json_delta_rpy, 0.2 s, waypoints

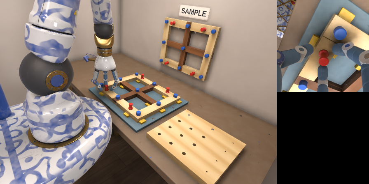R 317 175 900, -1 0 -100, 100 -1 -1, 36, tips 0 -25 146, 22 12 147, -24 14 146. Base. Camera -27 -411 1276, 59 63 -51, 75 -65 6

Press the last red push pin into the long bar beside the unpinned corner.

{"arm": {"position": {"x": 1.1, "y": 2.1, "z": 18.8}, "grip": 0.33, "thumb": {"thumb_x": 0.0, "thumb_y": -8.0, "thumb_z": 0.0}, "index": {"index_x": 7.0, "index_y": 4.0, "index_z": 0.0}, "middle": {"middle_x": -5.0, "middle_y": 3.0, "middle_z": 0.0}}, "base": {"forward": -0.1, "left": 0.1, "turn_left": 0.0}}
